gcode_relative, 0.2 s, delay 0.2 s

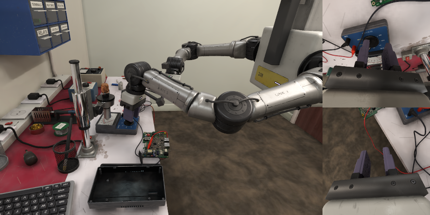R 535 -44 92, 28 71 -64, 93 -37 0, 30. L 694 97 72, 16 -4 -99, 53 84 5, 30. Base. Camera 671 746 438, -13 -88 -45, -99 12 5

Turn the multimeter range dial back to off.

T2 G91 G1 X0.9 Y-6.4 Z0.0 A2.0 B-0.3 C-5.0 S29.8
